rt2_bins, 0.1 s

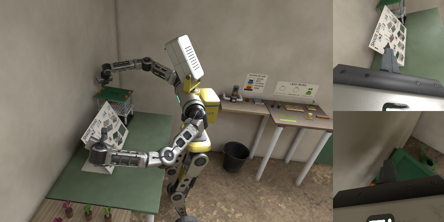R 609 -476 275, 25 -45 -86, -88 -48 -1, 0. L 546 285 361, 7 -90 -43, -86 17 -49, 0. Base. Camera 399 1107 1073, -16 -82 -55, -99 15 6

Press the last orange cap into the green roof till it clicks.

0 128 127 124 128 128 128 255 128 128 128 128 128 128 255 128 128 128
